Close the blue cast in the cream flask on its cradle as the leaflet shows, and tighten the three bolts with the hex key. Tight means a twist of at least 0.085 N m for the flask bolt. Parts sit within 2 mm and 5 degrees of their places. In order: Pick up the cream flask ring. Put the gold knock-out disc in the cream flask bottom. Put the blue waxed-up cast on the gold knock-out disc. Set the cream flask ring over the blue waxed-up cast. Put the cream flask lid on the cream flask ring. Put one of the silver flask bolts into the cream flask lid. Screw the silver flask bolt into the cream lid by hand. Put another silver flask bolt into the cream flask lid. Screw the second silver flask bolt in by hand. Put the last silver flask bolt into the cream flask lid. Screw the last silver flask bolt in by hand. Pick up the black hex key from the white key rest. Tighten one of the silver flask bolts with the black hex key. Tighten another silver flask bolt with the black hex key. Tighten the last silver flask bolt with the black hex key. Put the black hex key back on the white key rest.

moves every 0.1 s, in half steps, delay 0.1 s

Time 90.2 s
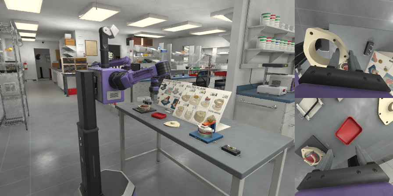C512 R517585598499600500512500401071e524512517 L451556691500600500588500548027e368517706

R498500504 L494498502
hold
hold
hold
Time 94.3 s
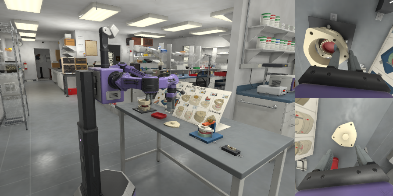C512 R545589554500600500455500411071e504531480 L506598651499600501585500553027e438517692

L499532498e502522503
L499524498
L499514498
hold
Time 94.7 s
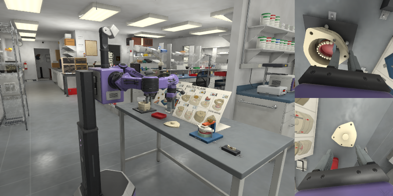C512 R545589554500600500455500411071e504531480 L506604651500600500585500553027e439520692

hold
hold
R500500500500500500479 L498502501500500500510
L498502501500500500508
hold
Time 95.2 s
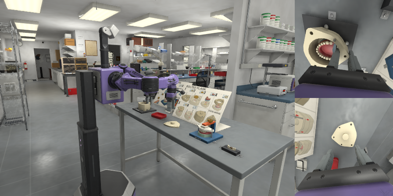C512 R545589554500600500455500411053e504531480 L506604651500600500585500553038e439521692

L500500500
R502506496500496500500 L500494500
R506516491500490500500 L500482500
R510534483500482500500 L500464500
R513550475500472500500 L500448500
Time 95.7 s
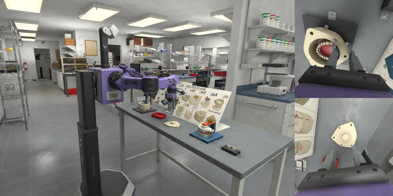C512 R545590553500600500457500410050e504531480 L506603651500600500585500553035e439520692

R513558475500472500500 L496436508
R510556483 L489432526e469470516
R504544492 L479436551e452474529
L466448581e437482540
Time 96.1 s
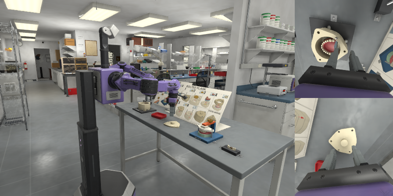C512 R547598549500600500470500405050e503533479 L506594652500600500585500553035e436515693

R498510501 L456462601e425492547
R498504501 L453472613e419500549
R500502500500500500500 L451480617e417506546
L449484619e417508540
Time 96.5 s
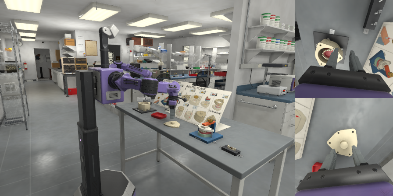C512 R547602549500600500471500404050e503534479 L500587667500600500585500553035e425513700

L449486619e418510534
L449486619e422512529
L451484617500500500500
L451484615
